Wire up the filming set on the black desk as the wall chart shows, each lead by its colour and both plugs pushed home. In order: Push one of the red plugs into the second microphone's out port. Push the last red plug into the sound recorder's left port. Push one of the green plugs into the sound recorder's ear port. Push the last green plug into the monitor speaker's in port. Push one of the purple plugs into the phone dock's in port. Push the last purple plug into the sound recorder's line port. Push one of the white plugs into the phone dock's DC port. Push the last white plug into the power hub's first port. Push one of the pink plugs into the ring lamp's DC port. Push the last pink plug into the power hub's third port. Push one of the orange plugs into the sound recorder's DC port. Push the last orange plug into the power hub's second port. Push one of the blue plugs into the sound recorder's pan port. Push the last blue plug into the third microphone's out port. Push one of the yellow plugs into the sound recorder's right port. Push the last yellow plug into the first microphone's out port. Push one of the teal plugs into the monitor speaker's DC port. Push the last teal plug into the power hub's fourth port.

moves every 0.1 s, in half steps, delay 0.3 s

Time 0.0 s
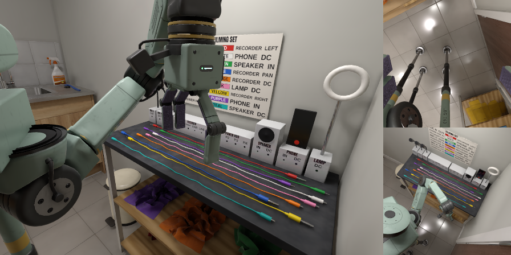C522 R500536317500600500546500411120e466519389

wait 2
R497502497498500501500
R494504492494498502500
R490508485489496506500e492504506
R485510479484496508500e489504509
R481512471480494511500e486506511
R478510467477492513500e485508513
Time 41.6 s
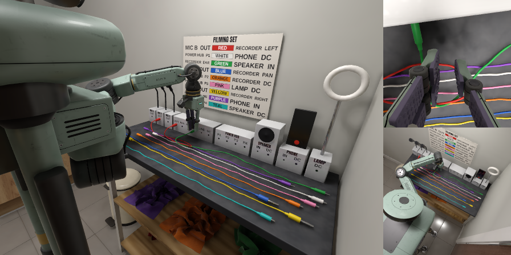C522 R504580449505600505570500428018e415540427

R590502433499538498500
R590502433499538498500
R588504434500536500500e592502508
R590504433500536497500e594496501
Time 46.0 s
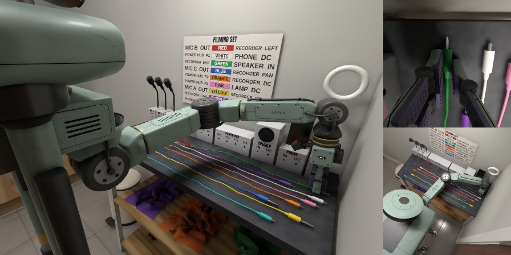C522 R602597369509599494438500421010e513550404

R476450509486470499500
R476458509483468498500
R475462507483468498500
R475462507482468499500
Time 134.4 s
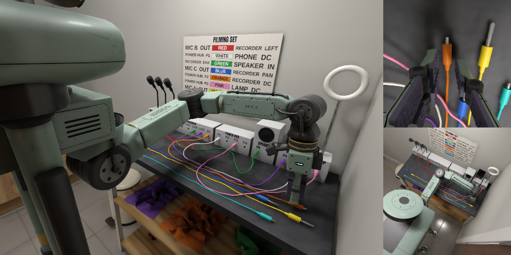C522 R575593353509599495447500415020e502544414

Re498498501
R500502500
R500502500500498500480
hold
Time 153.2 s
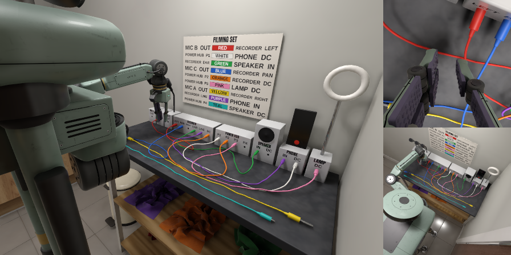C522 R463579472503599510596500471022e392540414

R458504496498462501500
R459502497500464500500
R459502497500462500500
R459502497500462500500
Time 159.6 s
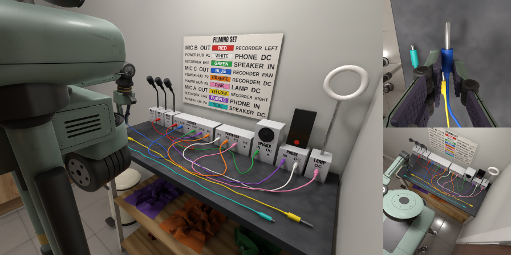C522 R419580464485599507569506572012e373534389

R518472506499536508500
R519474508499538508500
R523486510498536507500
R528496513498536507500e514496517
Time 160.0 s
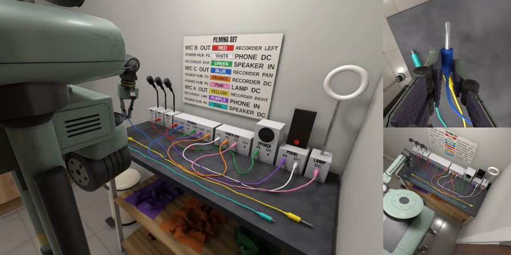C522 R422573465482598510585510552012e375531392

R533506515498538507500e516498520
R535514515498538507500e515504521
R537520517499536506500e514510524
R537522517499536506500e514510524
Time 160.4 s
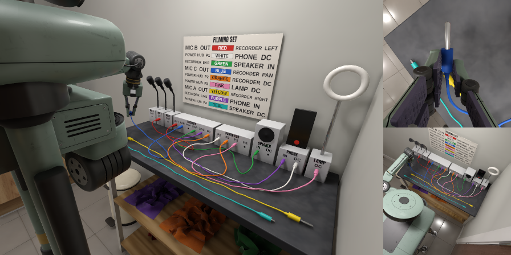C522 R428570468480597513595516527012e378530395

R539520517499538506500
R539520517498536507500
R537522517499536508500
R537522517499536508500
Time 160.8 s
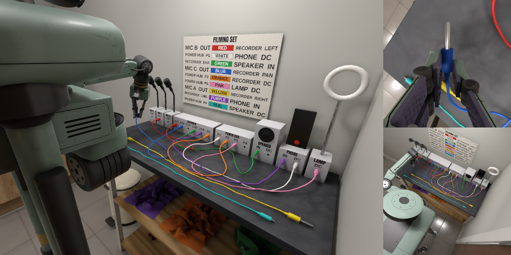C522 R435574471480596518598521500012e381531400

R537520517499536506500
R539522517499538506500e518508522
R538524518498536507500e519506521
R541524516498536507500e520508522
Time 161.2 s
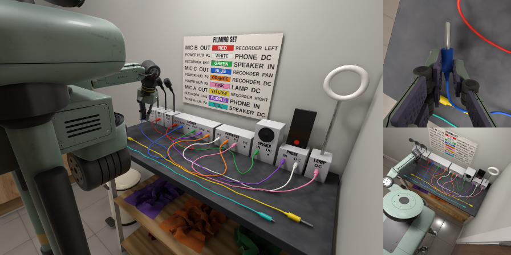C522 R443579475479595522593526475012e385533405

R543530514499532506500
R542534510501526504500
R532528505500518503500
R520516502
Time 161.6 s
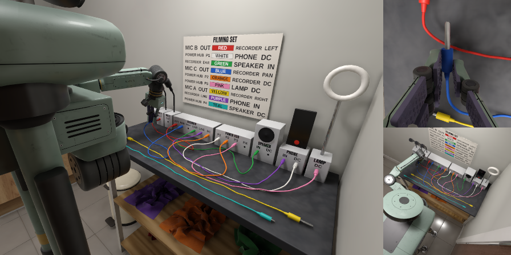C522 R450583478481595525583529453012e389535410

R508508501500504500500
hold
hold
hold
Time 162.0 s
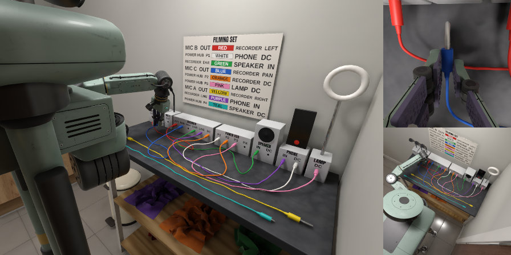C522 R457589479482594527576531442012e392538414

R510498512
R520498525
R520500525
R514500517500500500500
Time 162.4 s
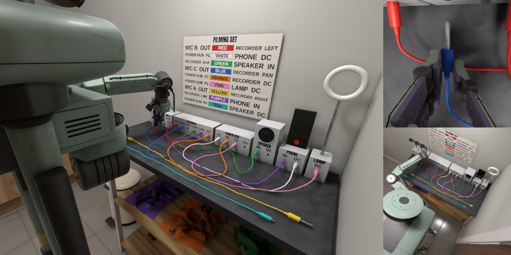C522 R458589480482594528575531442012e392538414

R511500517
R515500519e519496511
R518500522e519496511
R518500522e521498514
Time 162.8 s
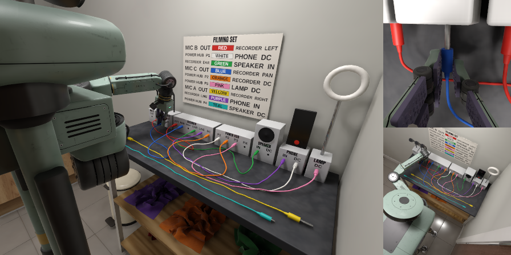C522 R461589484482595527575531442012e397539418

R519500523e521500514
R520500525
R518500522
R510500512
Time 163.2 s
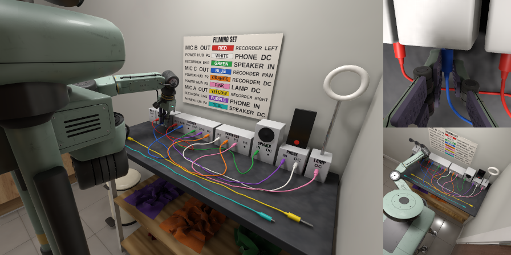C522 R464589488481595526575531442012e401539420

R503500503
R499500498
R497500497
hold
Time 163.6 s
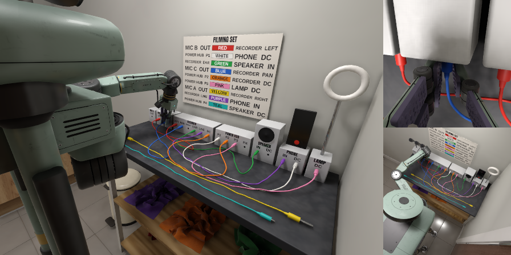C522 R465589489481595526575531442012e404539422

hold
R499498498500500500510
R499498498500500500509
hold
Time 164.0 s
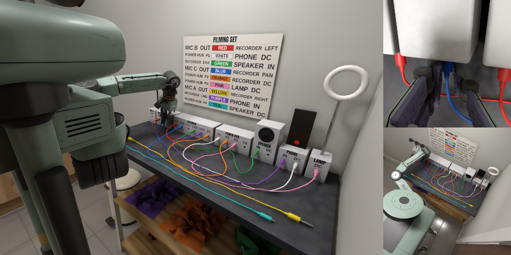C522 R465589489482595527575531442012e402539421

hold
hold
hold
R501492494
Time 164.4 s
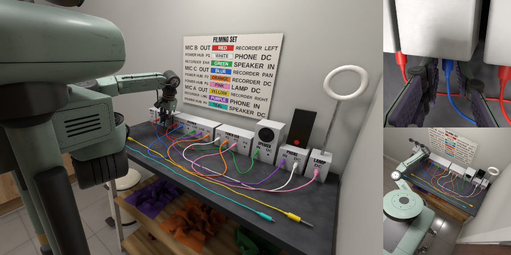C522 R465589489482595527575531442021e402539421

R500480484
R504466463497508500500
R512458439494520499500
R526460420494528499500e478478476
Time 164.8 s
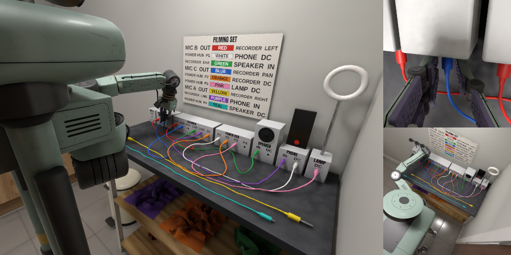C522 R465588488482595527575531442021e402539421

R539470412494532499500e486480483
R553482406492532499500e497488493
R562492408492530499500e508494504
R566500413492528499500e519496511
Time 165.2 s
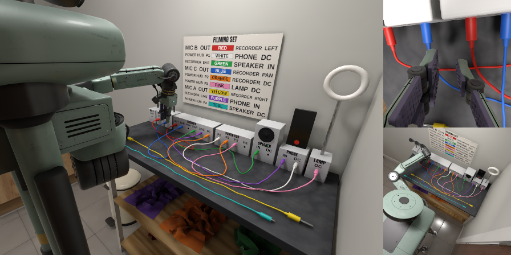C522 R469580475486595527566529431021e398535417

R569502413492526499500e528496516
R569502411492526499500e532496518
R569502411493526498500e538494518
R567502415493526498500e542494520
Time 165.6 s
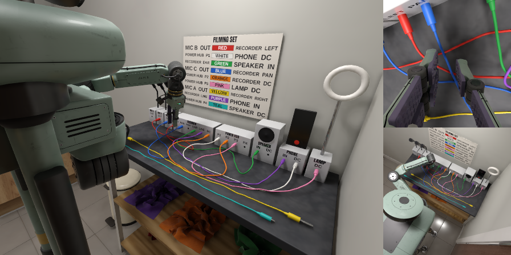C522 R480578459492596525551526418021e399533417

R569502413492526499500e547496523
R569502411492528499500e554494523
R568502412494526499500
R567502415494526499500
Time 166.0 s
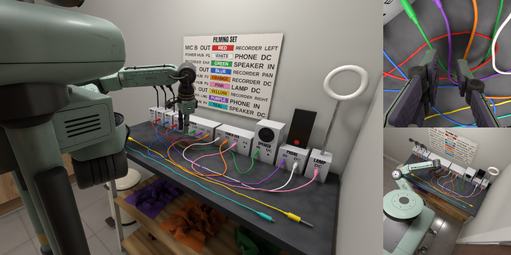C522 R496579438497598521533521408021e406532421

R567502415493526498500e570494520
R569502413493526498500e575492516
R568502412493526498500e580492513
R568502412492526499500e584496512
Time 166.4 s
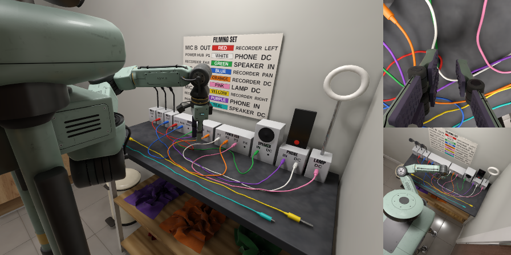C522 R510579420501598518515517403021e419530425

R566502413492526499500e590500510
R568502412493526498500e602526515
R567502415493526498500e603530509
R569502413493526498500
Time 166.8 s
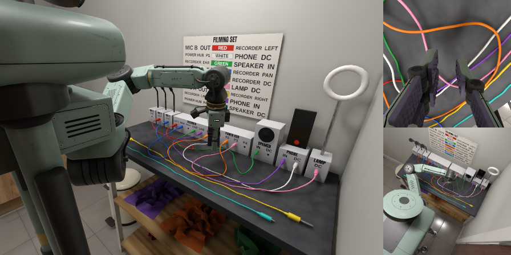C522 R524580401504599512496512401021e436528428

R568502412494526499500
R566502410494526499500e597502480
R566502413493526498500e592500474
R568502412493528498500e589500470
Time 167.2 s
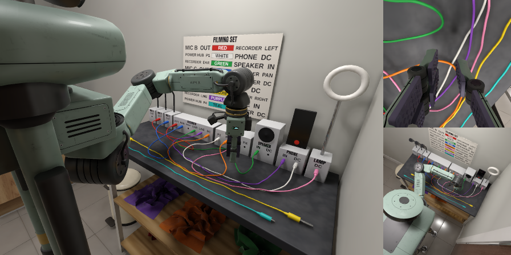C522 R539580383507600507478508403021e457532430

R568504412493528498500e589506464
R565510414493526498500e585512462
R564520417493526498500e584520461
R558530425495524497500e572522462
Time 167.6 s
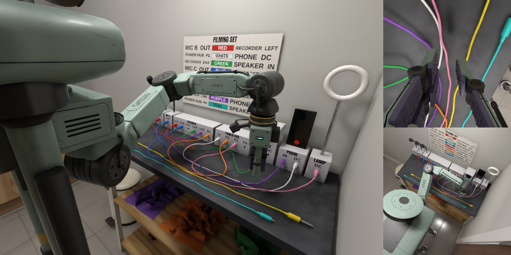C522 R551580367508600502461505408021e478532424

R547538437495520497500e559526468
R532534456496516498500e539524479
R518524475
R508512488499504498500
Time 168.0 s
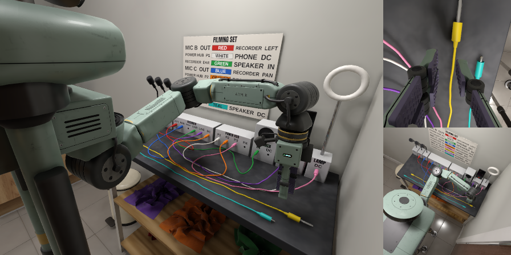C522 R565585348508600496443501418021e496535415

hold
hold
hold
R497512503
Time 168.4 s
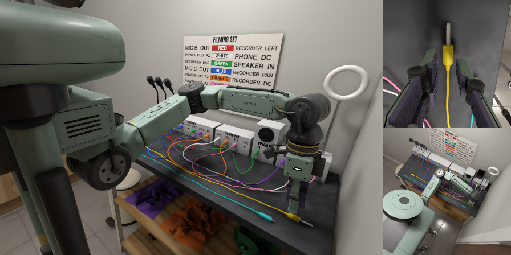C522 R569590342508599494438500421021e502538412

R495524504
R497532503
R499530498
R499524498
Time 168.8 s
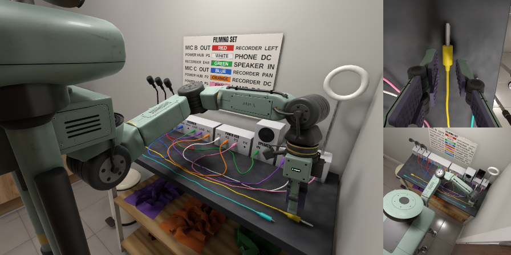C522 R568591343508599494438500421021e502539412

R502516499
hold
R500502500
R500502500500500500478
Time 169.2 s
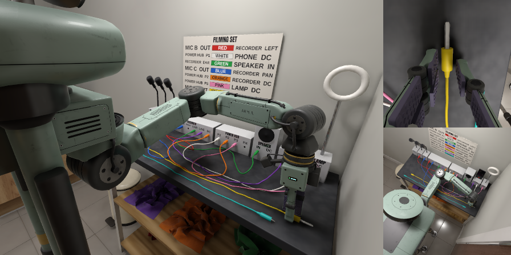C522 R568596343508599494438500421021e502542413

hold
hold
hold
hold
